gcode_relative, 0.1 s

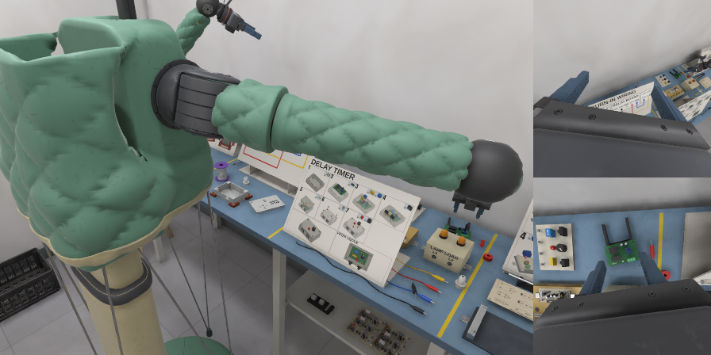R 849 -651 125, 44 8 -90, 18 -98 0, 60. L 728 241 657, 74 -45 -51, -56 -82 -9, 110. Base. Camera -374 -815 840, 65 59 -49, 67 -74 -1

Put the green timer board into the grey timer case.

T1 G91 G1 X2.7 Y-2.7 Z-6.0 A0.0 B0.0 C-0.2 S31.8
